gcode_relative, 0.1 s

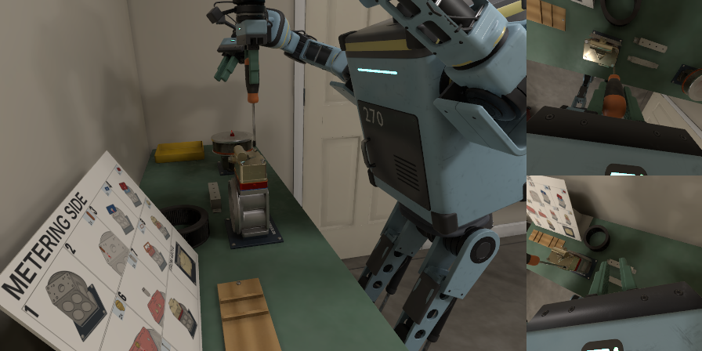R 466 -282 1213, 54 35 -76, 54 -84 0, 20. L 413 -74 1219, 0 -1 -100, 5 -100 1, 29. Base. Camera 556 735 1276, -19 -92 -35, -98 21 -3

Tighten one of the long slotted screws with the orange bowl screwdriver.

T2 G91 G1 X0.0 Y0.0 Z0.0 A0.0 B0.0 C0.0 S11.1
